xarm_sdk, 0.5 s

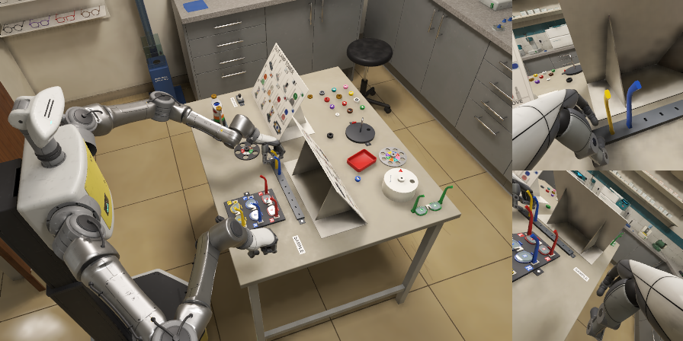R 571 -270 151, 0 0 -100, 99 12 0, 12, tips 16 31 122, 18 71 123, 7 46 80, -11 43 71. L 780 210 26, 2 -37 -93, -100 -5 0, 12, tips 16 -31 122, 18 -71 123, 7 -47 80, -11 -44 71. Base. Camera 411 -930 1298, 16 65 -74, 95 -31 -7
right.set_servo_cartesian([570.9, -269.8, 150.6, 180.0, 0.0, 96.9])
right.set_gripper_position(96)
right.move_thumb(16.4, 30.7, 122.2)
right.move_index(18.1, 70.7, 123.2)
right.move_middle(7.0, 46.5, 80.0)
right.move_ring(-10.7, 43.5, 71.3)
left.set_servo_cartesian([780.3, 209.9, 25.7, -180.0, -22.1, -86.9])
left.set_gripper_position(96)
left.move_thumb(16.4, -30.7, 122.1)
left.move_index(17.9, -70.6, 123.2)
left.move_middle(6.9, -46.6, 79.6)
left.move_ring(-10.5, -43.9, 71.0)
base.move(0.0, 0.0, 0.0)

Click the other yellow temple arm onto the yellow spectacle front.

right.set_servo_cartesian([570.9, -269.7, 150.6, 179.9, 0.0, 96.9])
right.set_gripper_position(98)
right.move_thumb(16.1, 31.3, 122.0)
right.move_index(18.4, 70.7, 123.3)
right.move_middle(7.0, 46.6, 80.2)
right.move_ring(-10.7, 43.5, 71.4)
left.set_servo_cartesian([780.9, 192.4, 25.6, -180.0, -22.0, -87.4])
left.move_thumb(16.3, -30.7, 122.1)
left.move_index(18.4, -70.8, 122.7)
left.move_middle(6.9, -46.7, 79.9)
left.move_ring(-10.6, -44.1, 70.3)
